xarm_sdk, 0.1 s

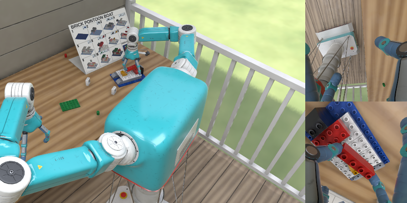R 426 -468 96, 0 -2 -100, 33 94 -2, 57, tips 0 -34 122, 79 0 120, 0 36 122, -79 0 120. L 331 331 301, 1 0 -100, 87 49 0, 73, tips 0 43 123, 94 0 111, 0 -43 123, -93 0 111. Base. Camera -287 727 1134, 30 -66 -68, -86 -50 10
right.set_servo_cartesian([425.9, -467.5, 96.2, -179.1, 0.4, 160.9])
right.set_gripper_position(383)
right.move_thumb(0.0, -34.1, 122.2)
right.move_index(79.3, 0.0, 120.1)
right.move_middle(0.0, 36.1, 122.5)
right.move_ring(-78.9, 0.0, 120.4)
left.set_servo_cartesian([330.6, 330.6, 300.9, 179.8, 0.2, 119.3])
left.set_gripper_position(492)
left.move_thumb(0.0, 43.4, 123.2)
left.move_index(93.8, 0.0, 110.7)
left.move_middle(0.0, -43.0, 123.3)
left.move_ring(-93.1, 0.0, 111.3)
base.move(0.0, 0.0, 0.0)

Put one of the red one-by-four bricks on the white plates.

right.set_servo_cartesian([428.7, -433.9, 78.5, -179.3, -0.1, 154.4])
right.set_gripper_position(282)
right.move_thumb(0.0, -4.7, 109.4)
right.move_index(75.9, 0.0, 121.6)
right.move_middle(0.0, -5.1, 101.5)
right.move_ring(-77.3, 0.0, 121.4)
left.set_gripper_position(491)
left.move_thumb(0.0, 42.8, 122.8)
left.move_index(96.8, 0.0, 107.8)
left.move_middle(0.0, -42.6, 122.6)
left.move_ring(-96.4, 0.0, 108.1)
base.move(-0.2, 0.0, 0.0)
